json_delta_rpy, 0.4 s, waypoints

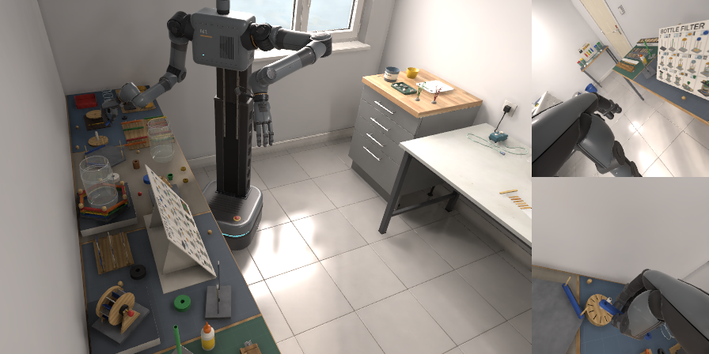R 373 -500 153, 1 -16 -99, 7 -98 16, 4, tips 16 37 123, 24 58 124, 6 58 124, -14 43 57. L 543 343 343, -1 1 -100, -87 -50 0, 96, tips 17 13 122, 29 -106 123, 6 -107 125, -18 -107 121. Base. Camera 1820 695 1143, -77 -19 -61, -28 96 6

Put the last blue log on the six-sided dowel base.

{"right": {"position": {"x": -2.0, "y": -2.1, "z": -0.3}, "rotation": {"roll": 0.1, "pitch": 0.0, "yaw": 0.0}, "grip": 0.00, "thumb": {"thumb_x": 5.7, "thumb_y": 33.1, "thumb_z": -17.1}, "index": {"index_x": -2.0, "index_y": -20.0, "index_z": -9.0}, "middle": {"middle_x": 0.0, "middle_y": -17.0, "middle_z": -9.0}, "ring": {"ring_x": 0.1, "ring_y": -0.4, "ring_z": 0.0}}, "left": {"position": {"x": 0.3, "y": -2.0, "z": 0.5}, "rotation": {"roll": 0.1, "pitch": 0.0, "yaw": 0.0}}, "base": {"forward": 0.0, "left": 0.0, "turn_left": 4.0}}
